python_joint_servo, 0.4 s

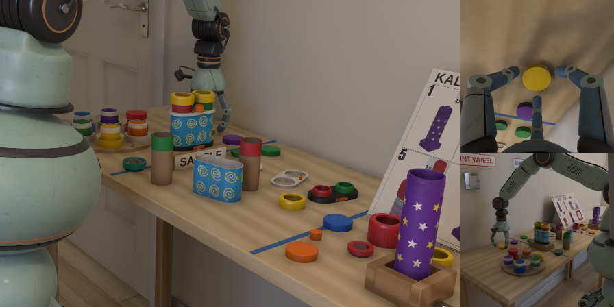R joints -19 51 80 -4 40 36, 534 195 24, 0 0 -100, 97 -24 0, 67, tips 0 -41 147, 36 20 147, -36 21 146. Torso joints 261. Base. Camera -523 -990 451, 66 68 -30, 73 -68 6
arm.servo_j([-0.329, 0.893, 1.399, -0.069, 0.705, 0.620])
arm.gripper.move(0.067)
arm.move_thumb(0.000, -0.041, 0.147)
arm.move_index(0.036, 0.020, 0.147)
arm.move_middle(-0.036, 0.021, 0.146)
torso.move(0.261)
base.move(0.000, 0.000, 0.000)

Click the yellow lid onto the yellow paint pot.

arm.servo_j([-0.328, 0.911, 1.391, -0.070, 0.693, 0.621])
arm.gripper.move(0.053)
arm.move_thumb(0.000, -0.033, 0.147)
arm.move_index(0.029, 0.017, 0.147)
arm.move_middle(-0.030, 0.018, 0.147)
